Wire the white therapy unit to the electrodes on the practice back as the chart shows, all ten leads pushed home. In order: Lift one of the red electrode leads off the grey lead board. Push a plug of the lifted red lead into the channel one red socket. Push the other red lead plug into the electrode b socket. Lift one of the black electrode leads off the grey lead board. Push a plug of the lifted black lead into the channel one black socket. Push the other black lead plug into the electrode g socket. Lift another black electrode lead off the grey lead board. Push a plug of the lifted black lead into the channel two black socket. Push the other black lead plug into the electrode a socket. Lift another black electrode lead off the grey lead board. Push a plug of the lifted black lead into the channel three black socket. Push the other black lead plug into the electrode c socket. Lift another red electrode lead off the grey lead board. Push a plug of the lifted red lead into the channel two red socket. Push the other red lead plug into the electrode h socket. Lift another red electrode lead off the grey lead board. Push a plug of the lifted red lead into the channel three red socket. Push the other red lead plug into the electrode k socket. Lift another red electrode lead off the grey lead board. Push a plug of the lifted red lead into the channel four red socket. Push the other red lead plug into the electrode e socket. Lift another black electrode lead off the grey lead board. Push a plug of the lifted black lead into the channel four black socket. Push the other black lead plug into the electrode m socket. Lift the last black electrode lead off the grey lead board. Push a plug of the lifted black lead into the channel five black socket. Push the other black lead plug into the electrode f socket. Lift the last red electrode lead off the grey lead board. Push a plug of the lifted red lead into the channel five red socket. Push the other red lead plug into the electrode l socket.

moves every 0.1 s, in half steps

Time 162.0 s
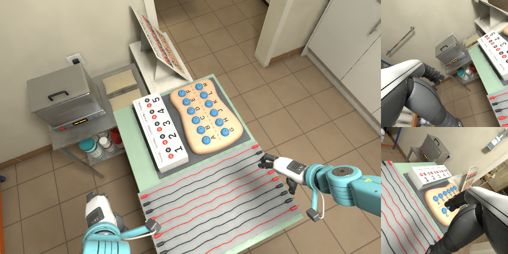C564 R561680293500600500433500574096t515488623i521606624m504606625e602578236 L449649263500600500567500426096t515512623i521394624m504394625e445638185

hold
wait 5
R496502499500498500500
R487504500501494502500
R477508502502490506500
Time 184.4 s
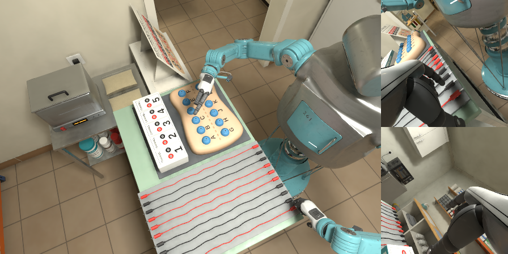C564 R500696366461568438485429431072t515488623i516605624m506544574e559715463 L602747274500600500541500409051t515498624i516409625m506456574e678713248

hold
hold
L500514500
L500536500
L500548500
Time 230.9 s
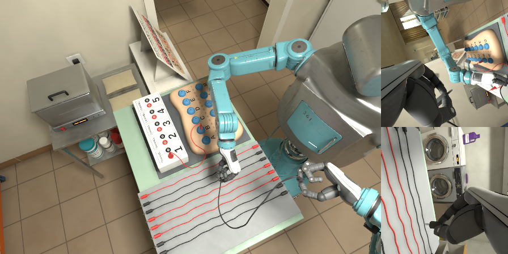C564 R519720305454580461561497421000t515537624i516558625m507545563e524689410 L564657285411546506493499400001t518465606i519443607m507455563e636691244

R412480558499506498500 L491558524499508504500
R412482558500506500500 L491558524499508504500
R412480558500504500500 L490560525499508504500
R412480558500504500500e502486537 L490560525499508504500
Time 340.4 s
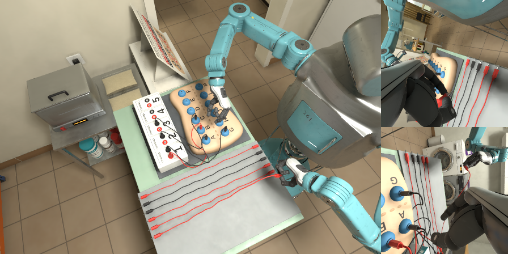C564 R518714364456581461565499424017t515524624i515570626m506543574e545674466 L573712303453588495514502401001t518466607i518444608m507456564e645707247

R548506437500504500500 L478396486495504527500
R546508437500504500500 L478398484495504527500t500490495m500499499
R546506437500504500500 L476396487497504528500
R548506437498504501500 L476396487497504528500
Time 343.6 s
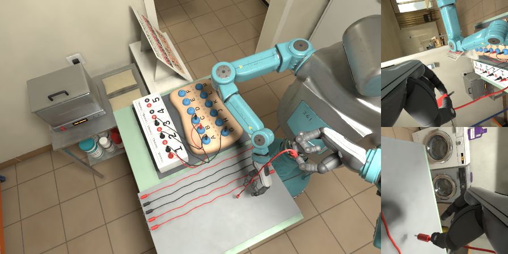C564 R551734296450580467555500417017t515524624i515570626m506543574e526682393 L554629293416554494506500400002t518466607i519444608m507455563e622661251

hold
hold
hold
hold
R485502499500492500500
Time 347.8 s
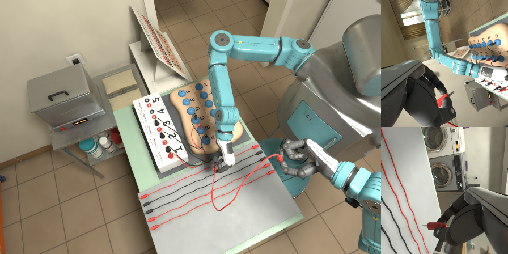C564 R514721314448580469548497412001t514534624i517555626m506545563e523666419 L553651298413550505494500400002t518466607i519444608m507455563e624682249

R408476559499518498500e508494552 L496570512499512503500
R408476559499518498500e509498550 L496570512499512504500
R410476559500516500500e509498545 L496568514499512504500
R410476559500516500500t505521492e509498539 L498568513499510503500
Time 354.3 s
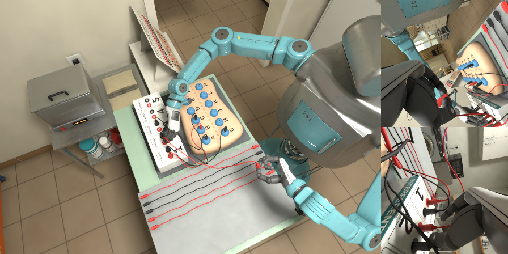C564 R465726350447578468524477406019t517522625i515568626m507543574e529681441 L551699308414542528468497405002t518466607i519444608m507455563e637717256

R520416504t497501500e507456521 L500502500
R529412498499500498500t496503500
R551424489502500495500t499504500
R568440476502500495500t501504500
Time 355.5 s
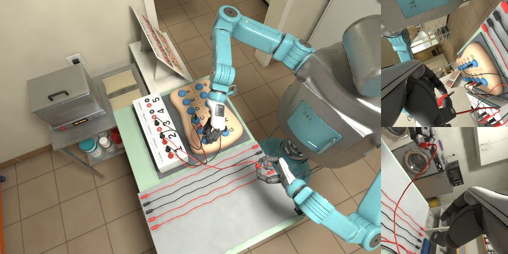C564 R511690332456586472520479404014t515526625i515568626m507543574e530657440 L551699308414542528468497405002t518466607i519444608m507455563e637717257

R593458457503500490500e497456454
R595458457504502492500
R593458457504502492500
R593458457501500491500
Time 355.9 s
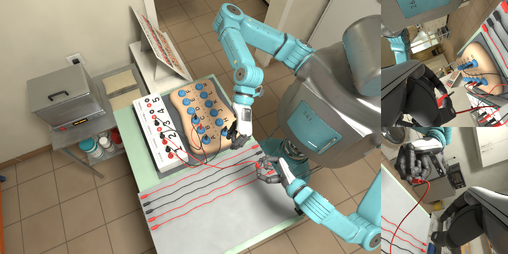C564 R531681323461589475518481403014t515526625i515568626m507543574e530647429 L551699308414542528468497405002t518466607i519444608m507455563e637717257

R593460457501500491500e513448438
R591462458504500492500e518446437
R577474461504500492500e518458441
R560494466502500493500e512474449
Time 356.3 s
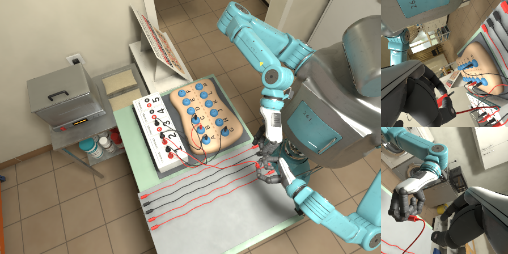C564 R550674314466591477517482403014t515526625i515568626m507543574e533637416 L551699308414542528468497405002t518466607i519444608m507455563e637718256

R531520474e503494465
R507540483e495510479
R494544489
R494532494
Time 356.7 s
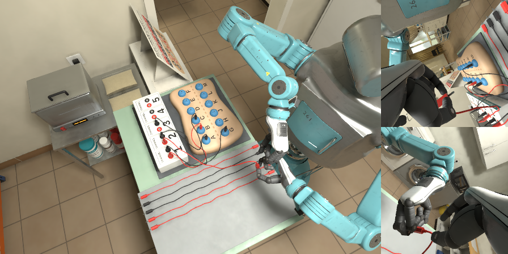C564 R553680310468592478516482403014t515526625i515568626m507543574e533637410 L551699308414542528468497405002t518466607i519444608m507455563e637718256

R497516499
hold
hold
hold
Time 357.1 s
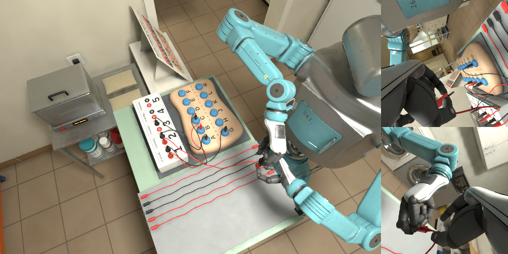C564 R553682310468592477516482403014t515526625i515568626m507543574e532638410 L551699308414542528468497405002t518466607i519444608m507455563e637718256

R499514496
R495530493502502499500
R495540491
R495540491
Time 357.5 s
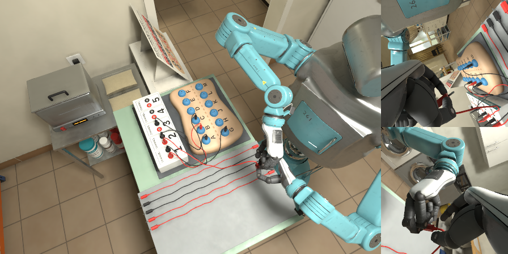C564 R552688309468592478516483403014t515526625i515568626m507543574e531641408 L551699308414542528468497405002t518466607i519444608m507455563e637718256

R495536493
R496530495
R499516498
hold
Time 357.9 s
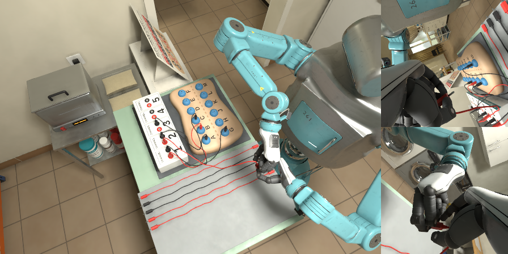C564 R552693308468592478516483403014t515526625i515568626m507543574e529644406 L551699308414542528468497405002t518466607i519444608m507455563e637718256

R500500500
hold
Rt500504500i500497500
Rt500506500i500494500
hold
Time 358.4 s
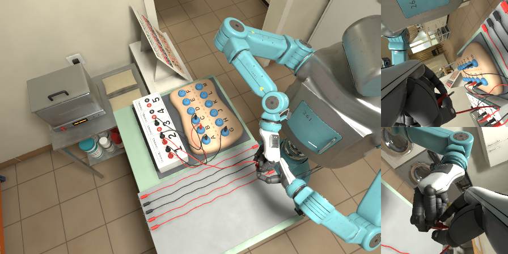C564 R551693308468592478516483403009t515530625i515564626m507543574e529644406 L551699308414542528468497405002t518466607i519444608m507455563e637718256

Rt500506500i500494500
Rt500505500i501494500
Rt500505500i501494500
Rt500506500i501494500
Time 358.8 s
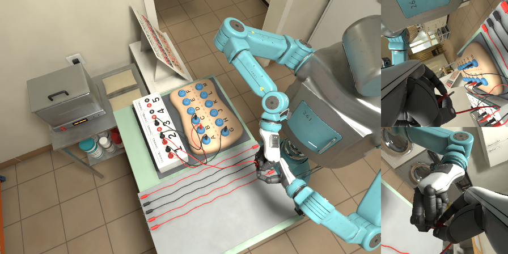C564 R551693308468592478516482403002t515535625i516559626m507544574e529644406 L551699308414542528468497405002t518466607i519444608m507455563e637718257

Rt501504498i501495498
Rt501511496i502489496m500500498
Rt502516493i503483493m500500497
Rt502517493i503483493
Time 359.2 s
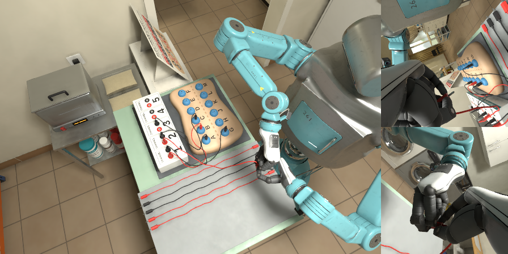C564 R551693308468592478516482403000t515536624i516558626m507544572e529644406 L551699308414542528468497405002t518466607i519444608m507455563e637718257

Rt502517494i503482493m500500497
Rm500500497
R500500500t502519493i503480492m500500497 Lt500490495i502510494
Rt502521492i502478491m500500497 Lt500497498i501503498
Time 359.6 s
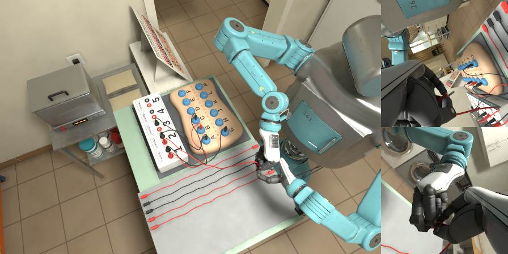C564 R551693308468592478515482403000t516537624i521558626m507544568e529644406 L551699308414542528468498405001t518466606i518444608m507455563e637718257

R500500500i501478490m500500497 Lt500501500i500499500
Ri497478490m500500497 Lt499502500
Rt503521492m500500497 Lt499503500i500499499
L500500500500502500500t500504501i500498500
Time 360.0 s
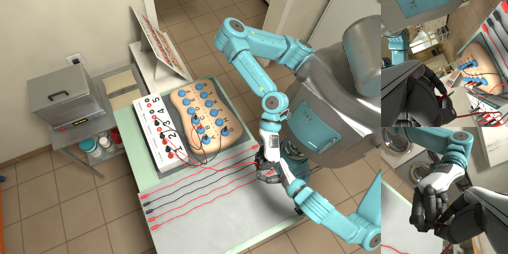C564 R551693308468592478516482403000t514537624i517557626m507544565e529644406 L551699308413542528468497405004t518468606i519442608m507455563e637718257

Lt500506500i499492499m500501502
Rt505522491m500501498 Lt499510501i498487499m500501505
Lt498513500i498484499m500502507
Lt496515506i497483504m500501507
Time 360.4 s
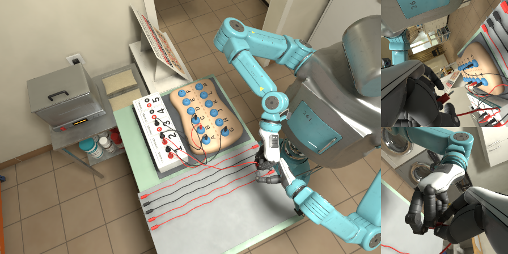C564 R551693308468592478516483403000t515537624i517557626m507545563e529644406 L551699308414542528468498405022t517479607i517428607m507456569e637718257

Lt497516512i498483512m500500506
Lt499516516i499486517
Lt501511512
Lm500500501
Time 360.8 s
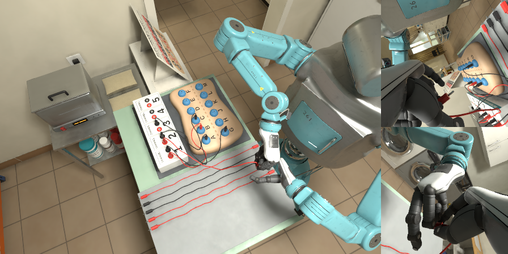C564 R551693308468592478516482403000t515537624i517557626m507545562e529644406 L551699308414542528468497405049t515497623i515411624m507456573e637718257

Li500498502
Lt501500501
L502500499
L508496497t499500500
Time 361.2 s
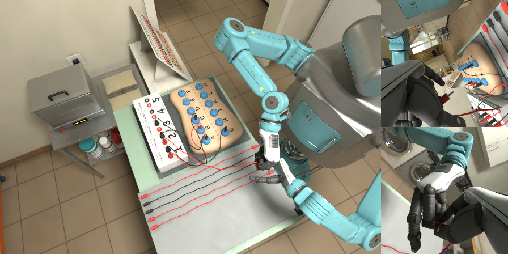C564 R551693308468592478516482403000t515537624i517557626m507545562e529644406 L551699308414542528468497405050t516498625i515409626m507456574e637718257

R501500502 L515492495
R498498507 L528486490
R493496517 L538484489
R488492534500498500500t506522491i503478490e500494542 L541490490500496494500
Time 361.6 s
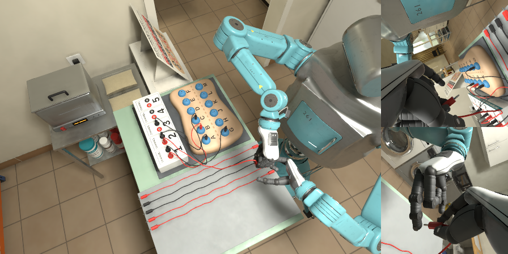C564 R550693310468592478516482403000t515537624i517557626m507545562e529644408 L557696306414542528468498405050t515497625i515409626m507456574e641717254

R485492548500496500500 L539500495502492487500
R479500560499490504500 L533514503501488478500
R475512568499484509500 L525528506503484472500
R473524575499476511500 L522534507502482468500
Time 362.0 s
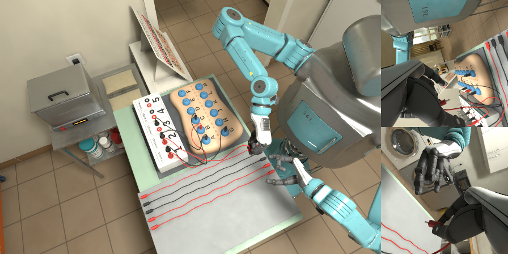C564 R546693323466590474525482405000t519537624i516557625m507545562e529647423 L564701306420556520478504402050t515497625i515409626m507456574e646716252

R472532579500470513500t501522492i504479491 L522534509501482466500
R473534581499468515500 L523534511503482465500
R473534581499468515500 L520536510503480467500
R473536581499468515500 L520536510502480468500
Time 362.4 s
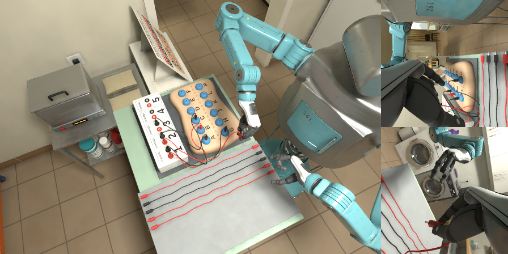C564 R540700340464586465548485414000t518537625i516557626m507545562e532658445 L569709308434574510494509401050t515497625i515409626m507456574e647714250

R471536582499468515500 L520536510502482468500
R471536582500468517500 L520536510503482467500
R471536580501468516500t500522491 L520538508503480465500
R470538578500472513500 L520538508501480466500
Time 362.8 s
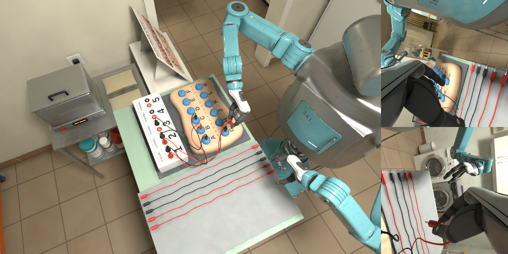C564 R534708357463582455568491427000t518537625i516557626m507545562e543670463 L575718309453588503511510401050t515497625i515409626m507456574e647714250

R470542578499478511500 L520536508502482468500
R472546577501484508500 L520536508503482467500
R474550571 L520538508503482465500
R478554558 L520538508503480465500
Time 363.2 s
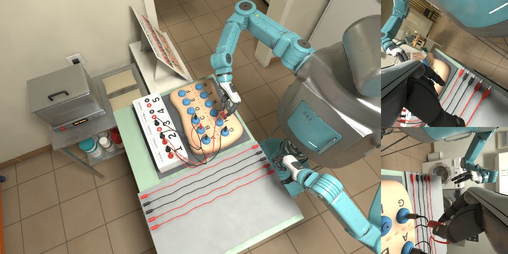C564 R529718373464580452575493434000t518537625i516558626m507545562e554676474 L580726311476597500526507404050t515497625i515409626m507456574e645715251

R483556544 L520540508502480468500
R492554526e515512507 L519544506502482470500
R495548510t500521491i504478490e504510499 L515550506502486474500
R499534503 L510560503502490482500
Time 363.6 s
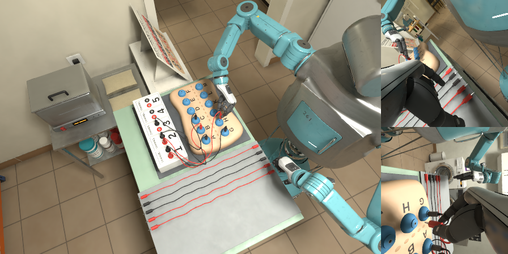C564 R527729378464580452575494434000t517537624i516557626m507545562e558679476 L584736312497600500539501408050t515497625i515409626m507456574e645717253

R500522500 L505564502501494489500
L504554501
R500504500 L500538500
L500520500
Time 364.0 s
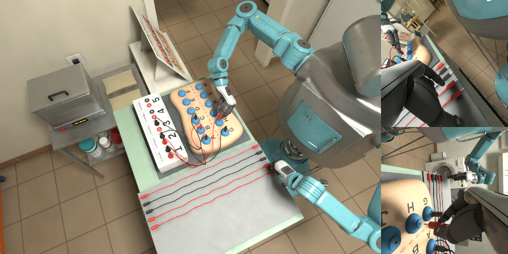C564 R527731378464580452575494434000t515536624i517557625m507545562e557679476 L585746312500600500540500408050t515497625i515409626m507456574e649721255

hold
hold
hold
R500504500503500501500 L500522500
R500508500505498502500 L501544502
